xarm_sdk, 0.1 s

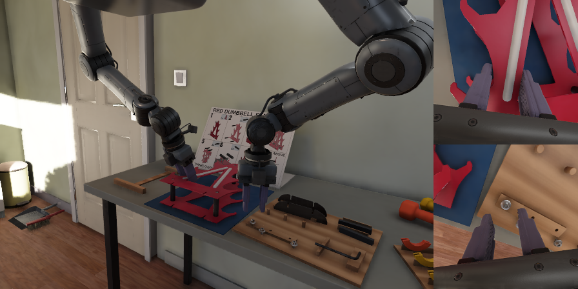R 221 -198 67, 0 0 -100, 55 -83 -1, 34. L 260 56 80, 40 -11 -91, -28 -96 0, 38. Base. Camera -415 -477 400, 82 52 -24, 54 -84 4
right.set_servo_cartesian([221.2, -198.1, 67.3, -179.7, 0.0, 33.7])
right.set_gripper_position(309)
left.set_servo_cartesian([259.7, 56.4, 79.5, -179.8, -24.4, -16.2])
left.set_gripper_position(348)
base.move(0.0, 0.0, 0.0)

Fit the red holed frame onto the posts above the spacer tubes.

right.set_servo_cartesian([221.7, -199.0, 67.8, -179.7, 0.0, 33.7])
right.set_gripper_position(218)
left.set_servo_cartesian([260.8, 55.5, 76.6, -179.8, -24.2, -16.2])
left.set_gripper_position(484)
base.move(0.1, -0.1, 0.0)
